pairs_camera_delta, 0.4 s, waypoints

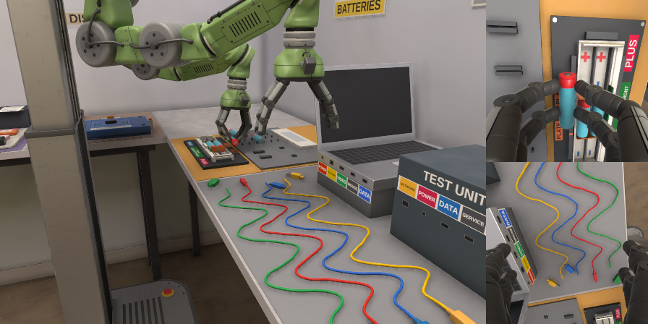R 107 -74 736, 1 95 33, -99 5 -11, 126, tips 18 -74 147, 18 74 147, -18 74 147, -18 -74 147. L -33 -79 1156, -9 96 25, -94 0 -34, 15, tips 18 15 146, 18 -15 146, -18 -15 146, -18 16 146. Base. Camera 356, -1 -95 -33

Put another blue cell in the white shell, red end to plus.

R: position x=+0 y=+0 z=+0 rotation rx=+0.0 ry=+0.0 rz=-0.1 index index_x=+0 index_y=+0 index_z=+0 middle middle_x=+0 middle_y=+0 middle_z=+0 | L: position x=-42 y=+18 z=-44 rotation rx=-1.6 ry=-0.5 rz=+2.5 grip=-15 thumb thumb_x=+0 thumb_y=-5 thumb_z=-2 index index_x=+0 index_y=+9 index_z=-3 middle middle_x=+0 middle_y=+8 middle_z=-3 ring ring_x=+0 ring_y=-9 ring_z=-3 | base forward=+0 left=+0 turn_left=+0.0
